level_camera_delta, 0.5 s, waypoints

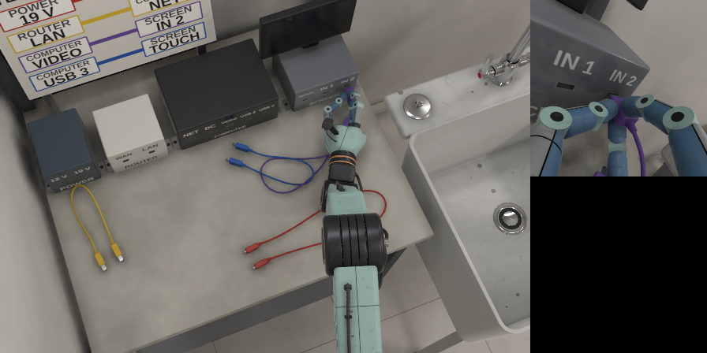R 212 1403 743, 13 4 99, 99 -2 -13, 7, tips 0 -10 145, 11 5 147, -12 5 147. Base. Camera 1454, 1 93 36, 100 -1 0

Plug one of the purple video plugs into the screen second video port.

R498500510500496500493t500510495i482491489m517492490
